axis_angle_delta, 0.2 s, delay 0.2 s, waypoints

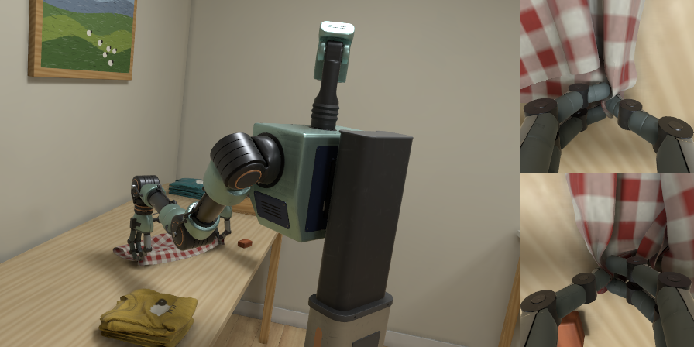R 650 -187 31, 3 0 -100, 99 15 3, 0, tips 0 -6 142, 12 7 145, -12 6 144. L 608 161 32, 2 0 -100, -100 -7 -2, 0, tips 0 6 143, 12 -6 144, -12 -7 144. Base. Camera -729 905 646, 72 -66 -19, -65 -75 12

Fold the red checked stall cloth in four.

right position: -1.4 -0.1 5.0; rotation: 0.29 -0.96 -0.03 5.1; thumb: 0.0 1.7 -1.0; index: 0.0 -1.5 -0.7; middle: 0.0 -1.3 -0.6
left position: 0.0 0.0 5.0; rotation: -0.22 -0.96 -0.18 5.6; gripper: 0.0; thumb: 0.0 -1.8 -1.1; index: 0.0 1.3 -0.6; middle: 0.0 1.4 -0.6
base: 0.0 0.0 0.0
